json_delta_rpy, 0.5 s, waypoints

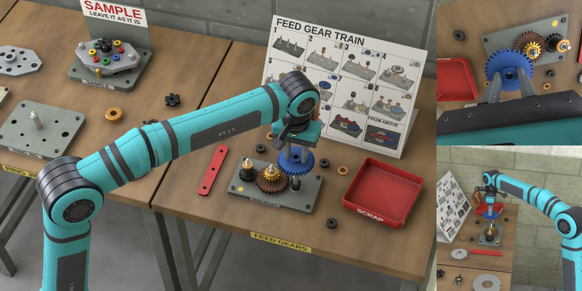R 575 -471 132, -1 0 -100, -1 100 0, 31. Camera -524 -809 1565, 57 29 -77, 36 -93 -8

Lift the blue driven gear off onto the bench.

{"arm": {"position": {"x": 106.2, "y": 31.6, "z": -19.5}, "rotation": {"roll": 0.0, "pitch": -0.3, "yaw": 0.0}, "grip": 0.20}}
